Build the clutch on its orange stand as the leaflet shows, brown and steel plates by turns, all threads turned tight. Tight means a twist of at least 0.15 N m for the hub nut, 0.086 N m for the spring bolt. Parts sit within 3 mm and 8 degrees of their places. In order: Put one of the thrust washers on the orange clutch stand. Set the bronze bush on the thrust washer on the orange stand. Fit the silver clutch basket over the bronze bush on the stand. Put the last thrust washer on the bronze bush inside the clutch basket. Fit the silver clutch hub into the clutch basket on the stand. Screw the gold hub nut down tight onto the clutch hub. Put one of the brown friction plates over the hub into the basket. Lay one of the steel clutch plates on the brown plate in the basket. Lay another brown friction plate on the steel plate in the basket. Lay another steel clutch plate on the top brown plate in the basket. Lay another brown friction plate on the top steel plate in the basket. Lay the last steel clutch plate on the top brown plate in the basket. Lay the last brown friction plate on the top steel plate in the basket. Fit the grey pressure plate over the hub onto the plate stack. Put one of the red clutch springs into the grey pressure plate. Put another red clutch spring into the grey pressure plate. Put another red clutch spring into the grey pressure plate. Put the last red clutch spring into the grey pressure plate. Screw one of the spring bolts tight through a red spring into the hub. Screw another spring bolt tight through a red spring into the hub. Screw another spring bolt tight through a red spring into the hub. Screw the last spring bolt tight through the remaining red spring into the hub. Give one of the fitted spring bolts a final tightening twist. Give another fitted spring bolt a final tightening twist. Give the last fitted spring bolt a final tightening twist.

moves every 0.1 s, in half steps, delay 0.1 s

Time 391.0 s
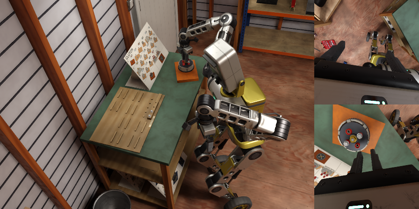C548 R509840642500600500572500431022e574758628 L522766433500600500476500597110e588738421

R450512434499404498500
R449512432497404499500
R449514432498404501500
R449512432498404501500
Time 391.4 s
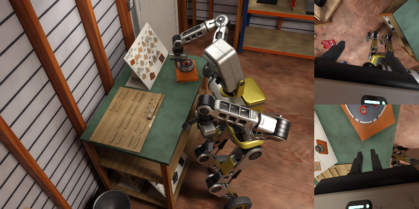C548 R498843628500600500600500497022e565765635 L522766433500600500476500597110e588738421

R449512432500404500500
R450512434500404500500
R450512434498404501500
R450512434498406501500
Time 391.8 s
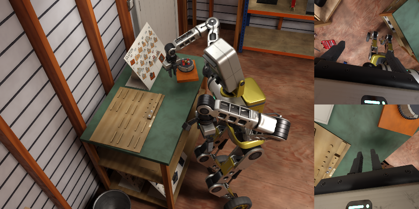C548 R487845613500600501575500566022e549774641 L522766433500600500476500597110e588738421

R450512434500406500500
R449512432500404500500
R449512432497404499500
R450512434497404499500
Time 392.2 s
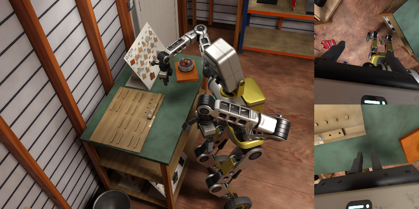C548 R476848598500600500512500599022e530792643 L522766433500600500476500597110e588738421

R450512434500402500500
R449512432500402500500e409592455
R448512431498404501500
R449512432498404501500
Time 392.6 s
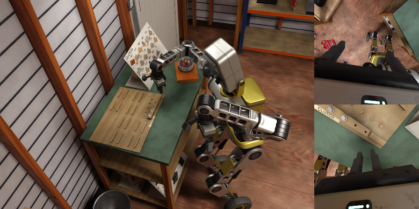C548 R465850583500600500442500581022e510813633 L522766433500600500476500597110e588738421

R452516433498404501500e435532448
R456528440498406501500e444514452
R464538449498410501500
R475546466498422501500
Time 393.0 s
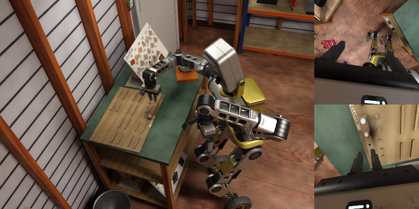C548 R455855569500600500403501522022e498819622 L522766433500600500476500597110e588738421

R484548481499436503500
R493542492501464502500
R498530497500488500500
hold
